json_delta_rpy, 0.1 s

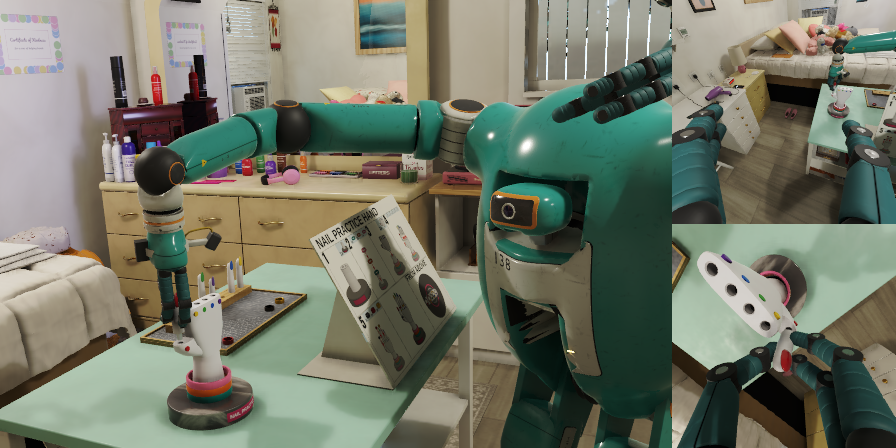R 584 -334 189, -2 -10 -99, 20 97 -10, 0, tips 0 -11 144, 12 14 146, -12 -4 142. L 355 230 509, 73 -57 -37, -65 -74 -15, 126, tips 0 75 145, 12 -74 147, -12 -74 147. Base. Camera 969 648 564, -57 -79 -23, -80 59 -5

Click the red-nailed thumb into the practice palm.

{"right": {"position": {"x": 0.2, "y": 0.1, "z": -1.9}}}
